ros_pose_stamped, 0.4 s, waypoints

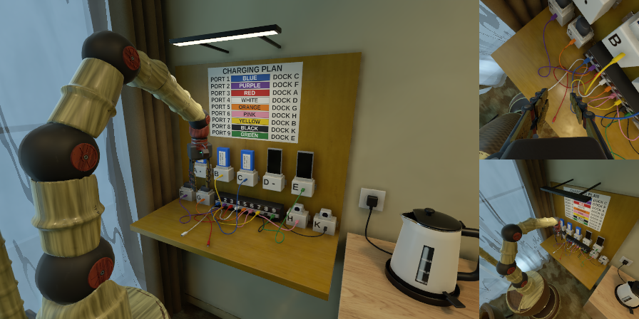R 588 96 193, 7 8 -99, 80 -60 1, 49. Base. Camera -181 -457 552, 87 42 -26, 43 -90 0
pose: {position: {x: 0.5877, y: 0.0962, z: 0.1933}, orientation: {x: -0.894, y: -0.445, z: -0.049, w: 0.018}}
gripper: {position: 0.0487}
base: {forward: 0.0000, left: 0.0000, turn_left: 0.000}

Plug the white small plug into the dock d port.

pose: {position: {x: 0.5653, y: 0.1011, z: 0.1689}, orientation: {x: -0.757, y: -0.650, z: -0.046, w: 0.036}}
base: {forward: 0.0000, left: -0.0007, turn_left: 0.000}
